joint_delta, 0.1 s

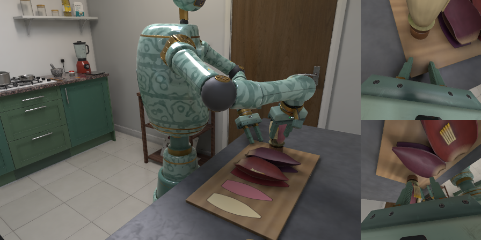R joints 59 63 -64 104 -112 94 81, 410 -272 143, -10 40 -91, -96 -27 -1, 45. L joints 62 20 -105 107 35 -55 68, 365 -71 27, 34 -55 -76, -85 -53 0, 40. Torso joints 416. Base. Camera 177 -1156 512, -14 93 -34, 99 13 -4

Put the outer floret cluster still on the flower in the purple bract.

R483522524570476472655500 L499497498493504504498500 B500500500
